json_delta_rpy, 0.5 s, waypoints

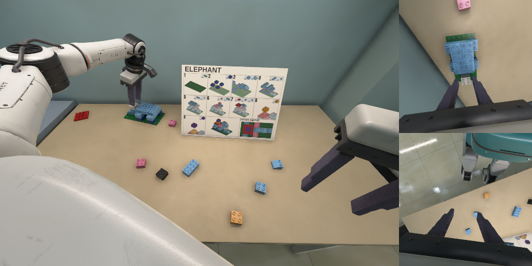R 350 -120 233, 0 0 -100, 0 100 0, 70. L 509 620 96, -8 32 -94, -97 -26 0, 41. Base. Head 30 47. Camera 139 40 504, 60 34 -73, 50 -87 0

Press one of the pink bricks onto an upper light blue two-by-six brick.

{"right": {"position": {"x": -0.1, "y": -0.1, "z": -0.1}}, "left": {"position": {"x": 17.6, "y": -111.6, "z": 1.1}, "rotation": {"roll": -12.2, "pitch": -2.8, "yaw": 6.5}, "grip": 0.46}, "base": {"forward": 0.1, "left": 0.0, "turn_left": 0.0}}
